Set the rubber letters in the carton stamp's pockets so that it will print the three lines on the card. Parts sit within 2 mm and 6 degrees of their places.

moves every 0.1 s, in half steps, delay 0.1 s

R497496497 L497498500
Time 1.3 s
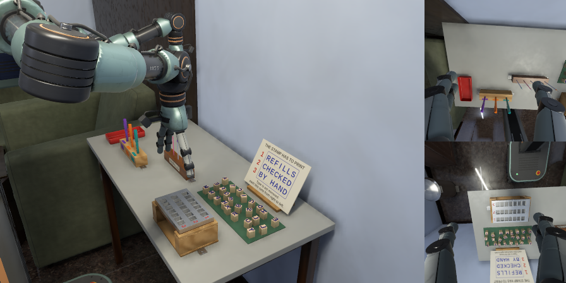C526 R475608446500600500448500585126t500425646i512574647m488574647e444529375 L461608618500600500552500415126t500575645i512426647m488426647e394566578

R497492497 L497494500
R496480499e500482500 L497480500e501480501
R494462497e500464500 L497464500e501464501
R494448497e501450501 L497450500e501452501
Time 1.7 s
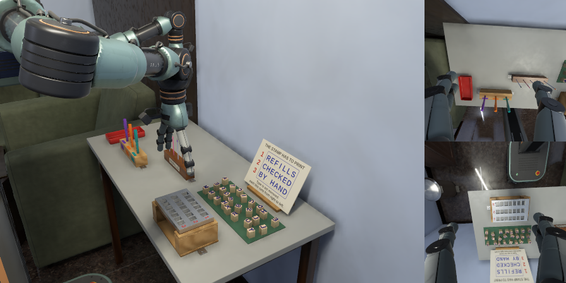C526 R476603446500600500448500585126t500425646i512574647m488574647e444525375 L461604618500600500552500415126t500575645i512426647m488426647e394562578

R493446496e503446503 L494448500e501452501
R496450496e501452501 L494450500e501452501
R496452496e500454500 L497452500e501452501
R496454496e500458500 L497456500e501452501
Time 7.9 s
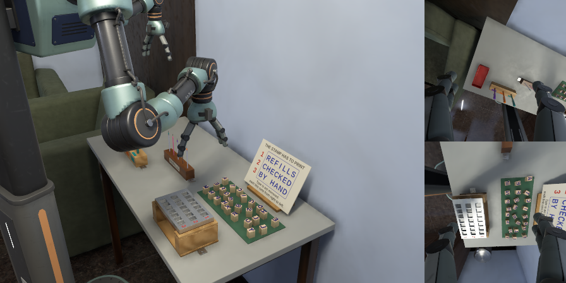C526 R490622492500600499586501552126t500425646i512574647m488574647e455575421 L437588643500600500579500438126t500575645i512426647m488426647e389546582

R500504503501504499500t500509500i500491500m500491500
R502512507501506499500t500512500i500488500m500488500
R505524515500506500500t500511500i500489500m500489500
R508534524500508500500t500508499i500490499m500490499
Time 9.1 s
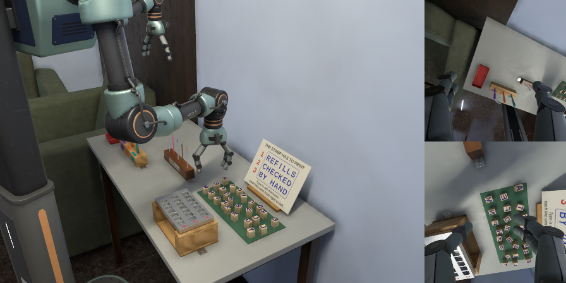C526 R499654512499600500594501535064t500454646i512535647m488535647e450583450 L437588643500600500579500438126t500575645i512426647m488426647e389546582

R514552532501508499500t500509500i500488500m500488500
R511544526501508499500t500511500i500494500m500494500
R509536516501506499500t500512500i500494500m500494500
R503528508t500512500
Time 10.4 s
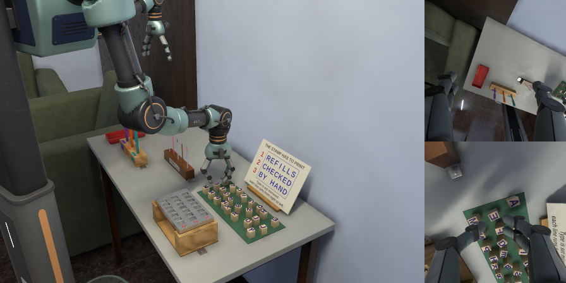C526 R502668518500600500596500528025t500477646i512520647m488519647e453583460 L437588643500600500579500438126t500575645i512426647m488426647e389546582

Rm500493498
Rm500493498
Rm500493497
Rm500493497
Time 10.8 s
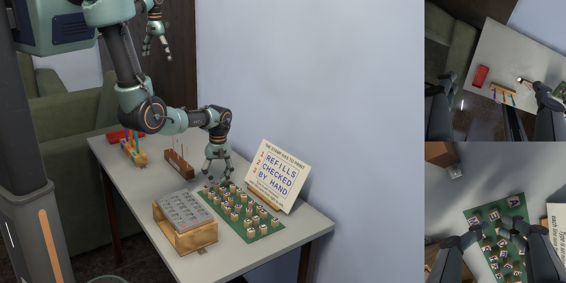C526 R502668518500600500596499528016t500481645i512518647m488510644e453583460 L437588644500600500579500438126t500575645i512426647m488426647e389546582

Rm500493497
Rm500493497
Rm500493497
Rm500493496
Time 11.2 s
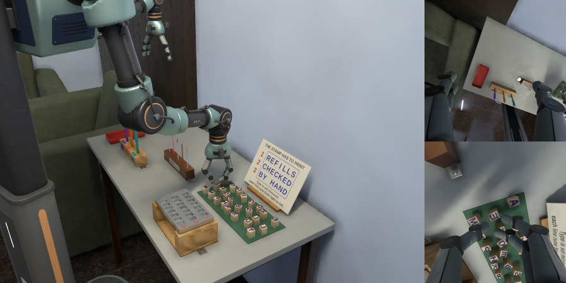C526 R502668518500600500596500528012t500481645i512518647m488502640e453583460 L437588643500600500579500438126t500575645i512426647m488426647e389546582

Rm500494496
Rm500494496
Rm500494496
Rm500495496
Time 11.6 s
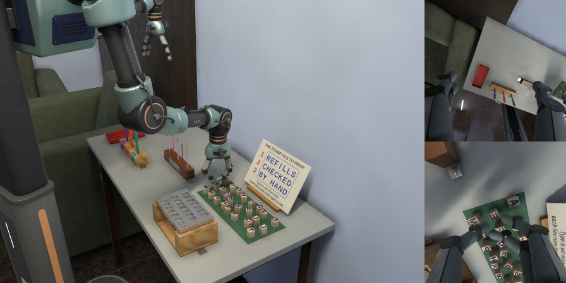C526 R502668518500600500596500528008t500481645i512518647m488495636e453583460 L437588643500600500579500438126t500575645i512426647m488426647e389546582

Rm500496497
Rm500497497
hold
Rm500499498
R497502500m500499498
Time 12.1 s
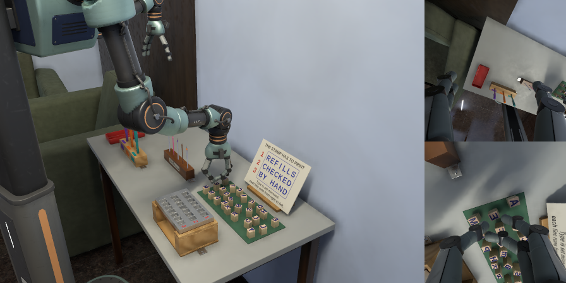C526 R502668518500600500596500528006t500481645i512518647m488490631e453583460 L437588643500600500579500438126t500575645i512426647m488426647e389546582

R496508502m500499498
R496518502m500499498
R497522500m500499498
R500518500
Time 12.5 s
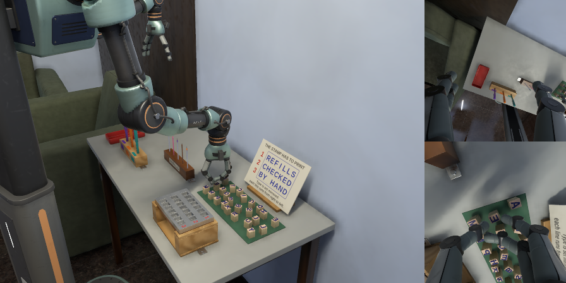C526 R502671519500600500596500528005t500481645i512518647m488489629e454583462 L437588643500600500579500438126t500575645i512426647m488426647e389546582

R503512500
hold
hold
R499498499
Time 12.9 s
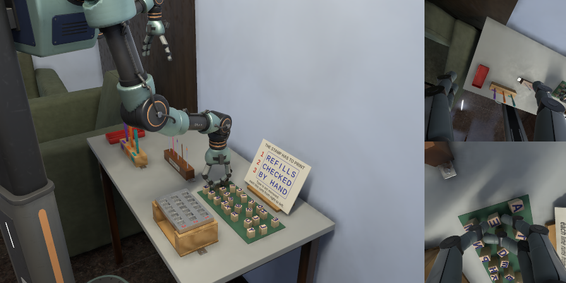C526 R502673519500600500596499528005t500481645i512518647m488488628e454582463 L437588643500600500579500438126t500575645i512426647m488426647e389546582

hold
Ri500497501
Ri500493498
Ri500493498
Ri500493497
Ri500493497
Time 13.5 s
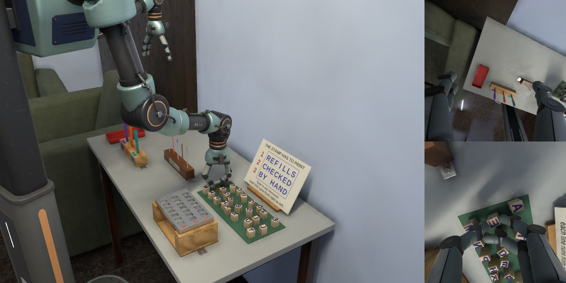C526 R502673519500600500596499528003t500480646i512513646m488488628e455582463 L437588643500600500579500438126t500575645i512426647m488426647e389546582

Rt500502500i500493497
Rt500504499i500493497
Rt500506499i500493497
Rt500507498
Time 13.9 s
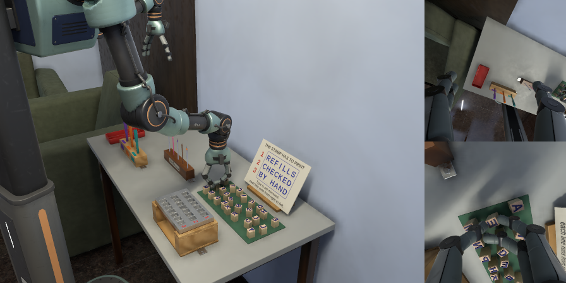C526 R502673519500600500596499528003t500480646i512511645m488488628e455582463 L437588643500600500579500438126t500575645i512426647m488426647e389546582

Rt500508497
hold
hold
R499486499
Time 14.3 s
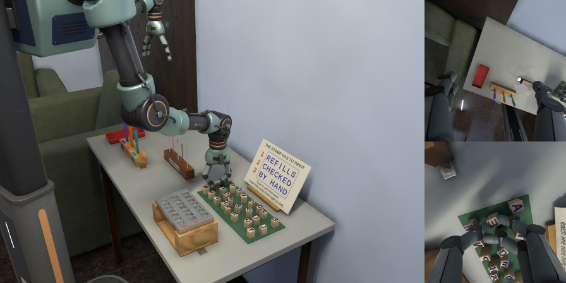C526 R502673519500600500596500528002t500481645i512512645m488488628e455582463 L437588644500600500579500438126t500575645i512426647m488426647e389546582

R497472497
R497454495
R492440488
R478436467499500501500
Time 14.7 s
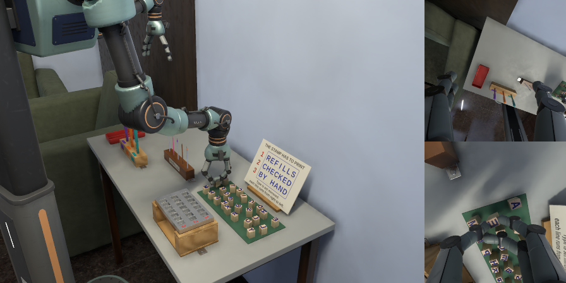C526 R502666518501600501596499528002t500481645i512512645m488488628e452583458 L437588644500600500579500438126t500575645i512426647m488426647e389546582

R463440448499502501500
R453444433499504501500
R448446423499506501500
R445448418499506501500
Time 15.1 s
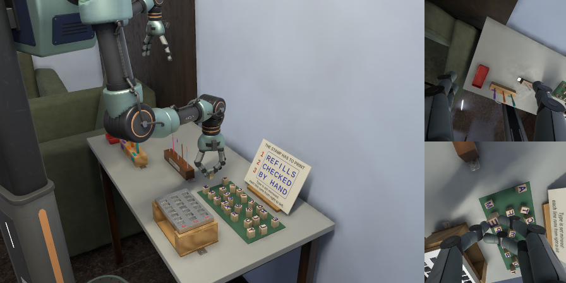C526 R494653507500600500596500526002t500481645i512512645m488488628e444583442 L437588643500600500579500438126t500575645i512426647m488426647e389546582

R443454417497506503500
R442470415499506504500
R443486414499506504500
R448494421
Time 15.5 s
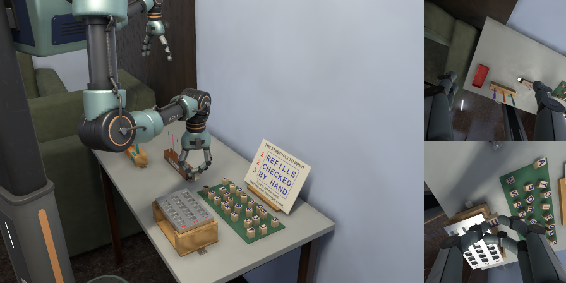C526 R482645488498600499598502522002t500481645i512512645m488488628e438576421 L437588643500600500579500438126t500575645i512426647m488426647e389546582

R454498432499504501500
R463506448499504501500
R474512463499504501500
R486514479
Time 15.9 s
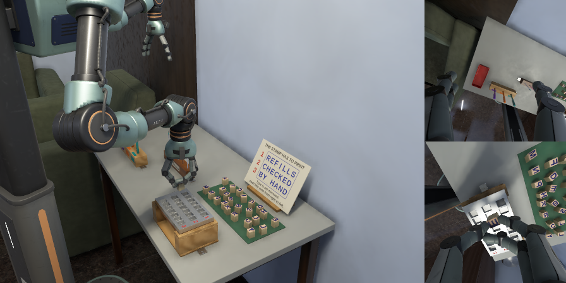C526 R473646475497600498598503519002t500481645i512512645m488488628e435569409 L437588643500600500579500438126t500575645i512426647m488426647e389546582

R495514493
R499508499
hold
hold
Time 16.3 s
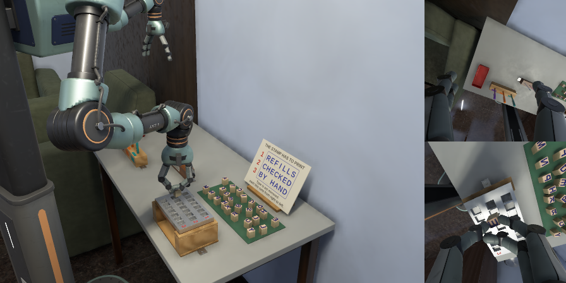C526 R472648473497600498598504518002t500481645i512512645m488488628e434569409 L437588644500600500579500438126t500575645i512426647m488426647e389546582

hold
hold
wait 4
R499504501499508504500
R497510503498514509500
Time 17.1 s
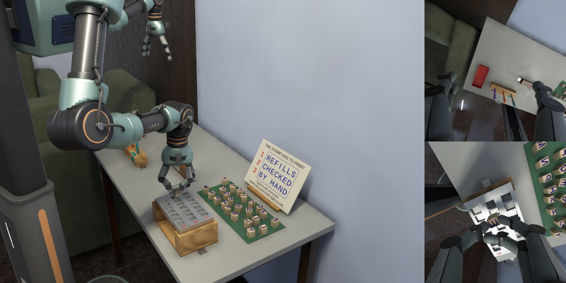C526 R472648473496600498598504518002t500481645i512512645m488488628e434570409 L437588643500600500579500438126t500575645i512426647m488426647e389546582

R499514501499510507500
R499516499
R499518499
R497518500
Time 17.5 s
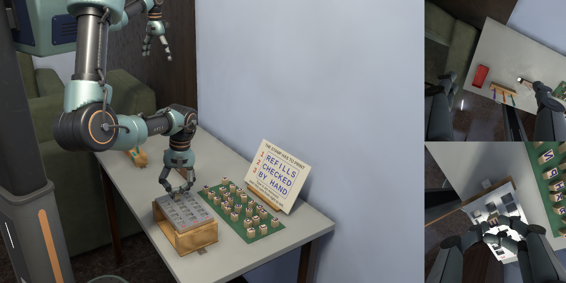C526 R472652474492600497599509512002t500481645i512512645m488488628e435571411 L437588643500600500579500438126t500575645i512426647m488426647e389546582

R499514499
R499510499
R499506499
hold
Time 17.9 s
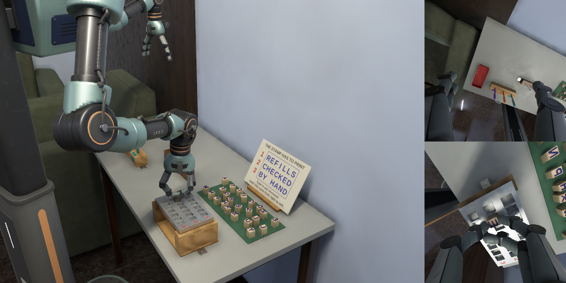C526 R472655474492600497599508512002t500481645i512512645m488488628e435572412 L437588643500600500579500438126t500575645i512426647m488426647e389546582

hold
hold
Rt500499501i500503500
hold
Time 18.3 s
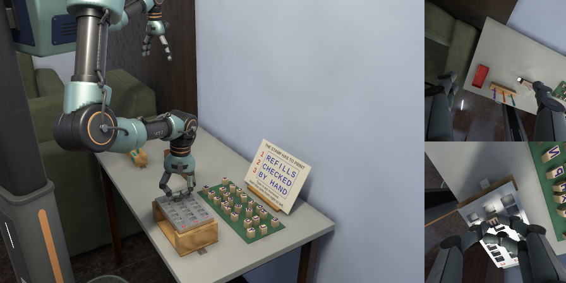C526 R472655474492600497599508512002t500481645i512513645m488488628e435572412 L437588643500600500579500438126t500575645i512426647m488426647e389546582

Ri500503500
Ri500503499
Rt500501499i500503499
Ri500503501
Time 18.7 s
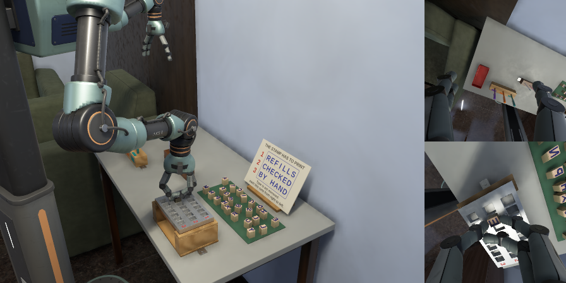C526 R472655474492600497599508512005t500480646i512517644m488488628e435572412 L437588643500600500579500438126t500575645i512426647m488426647e389546582

hold
Ri500500501
Ri500499501
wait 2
R499486499
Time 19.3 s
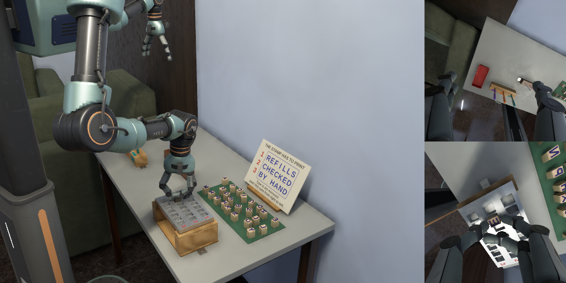C526 R472655474492600497599508512005t500481645i512518646m488488628e435572412 L437588643500600500579500438126t500575645i512426647m488426647e389546582

R500472500
R510466501
R527468503501500499500
R557478508501498499500
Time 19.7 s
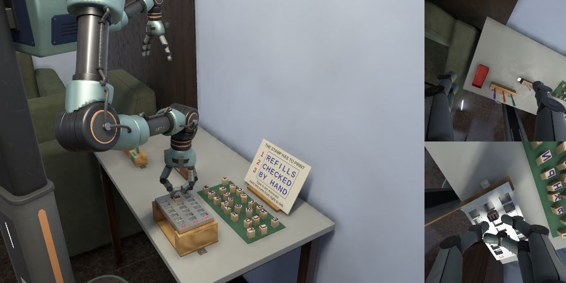C526 R475649474492600498599508512005t500481645i512518646m488488628e439570410 L437588643500600500579500438126t500575645i512426647m488426647e389546582

R586492512500496497500
R604504516501494496500
R611512517501494496500
R611522517501494496500
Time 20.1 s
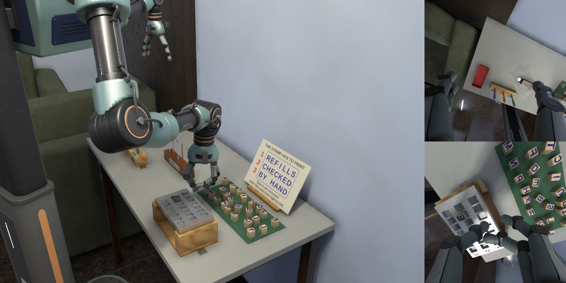C526 R496650478495600498599506515005t500481645i512518646m488488628e457571414 L438588643500600500579500438126t500575645i512426647m488426647e389546582

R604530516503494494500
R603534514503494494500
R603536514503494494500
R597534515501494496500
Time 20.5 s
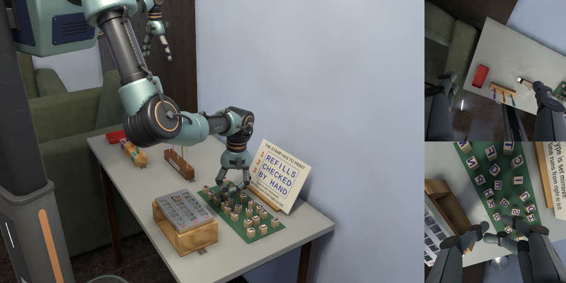C526 R520658481498600499598502520005t500481645i512518646m488488628e469573427 L437588643500600500579500438126t500575645i512426647m488426647e389546582

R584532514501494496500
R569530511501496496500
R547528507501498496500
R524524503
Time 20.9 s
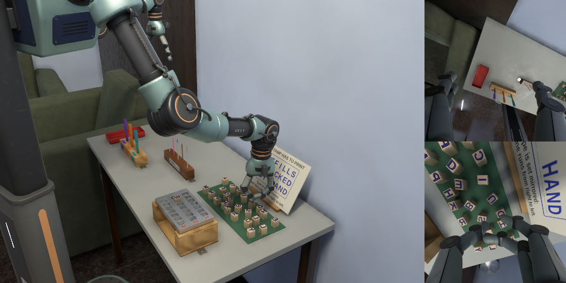C526 R536665484499600500597501523005t500481645i512518646m488488628e477574441 L438588643500600500579500438126t500575645i512426647m488426647e389546582

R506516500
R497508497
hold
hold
